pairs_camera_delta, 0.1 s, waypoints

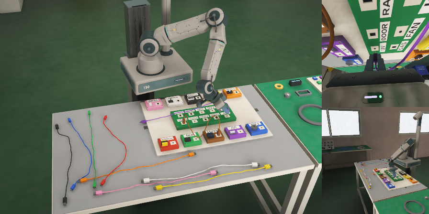R 352 19 1869, 60 53 60, -23 -60 77, 11. Base. Camera 1241, 0 -79 -62

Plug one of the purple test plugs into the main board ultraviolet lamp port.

position x=-1 y=+4 z=+3 grip=-11 | base forward=+0 left=+0 turn_left=+0.0
